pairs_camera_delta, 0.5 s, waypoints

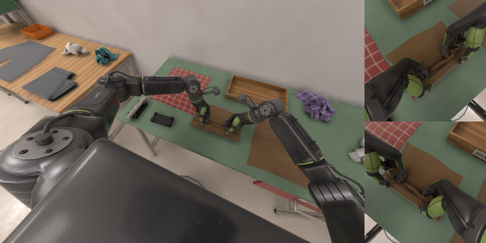R 223 46 616, -51 74 43, 14 -43 89, 22, tips 15 28 125, 24 65 125, 6 66 125, -10 40 66, -21 39 59. L 113 7 639, 2 95 30, -55 26 -79, 22, tips 15 -28 124, 24 -65 125, 7 -66 125, -10 -40 66, -22 -39 60. Base. Head 25 58. Camera 1427, 0 -53 -85

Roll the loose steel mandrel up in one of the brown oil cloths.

R: position x=+0 y=-2 z=+3 rotation rx=-4.9 ry=-2.3 rz=+1.4 grip=-1 thumb thumb_x=+0 thumb_y=+0 thumb_z=+0 index index_x=+0 index_y=+0 index_z=+0 middle middle_x=+0 middle_y=+0 middle_z=+0 ring ring_x=+0 ring_y=+0 ring_z=+0 little little_x=+0 little_y=+0 little_z=+0 | L: position x=+1 y=-2 z=+3 rotation rx=-4.9 ry=-2.0 rz=+1.2 grip=-1 thumb thumb_x=+0 thumb_y=+0 thumb_z=+1 index index_x=+0 index_y=+0 index_z=+0 middle middle_x=+0 middle_y=+0 middle_z=+0 ring ring_x=+0 ring_y=-1 ring_z=+0 little little_x=+0 little_y=+0 little_z=+1 | base forward=+0 left=+0 turn_left=+0.0 | head pan=-0.1 tilt=+0.0
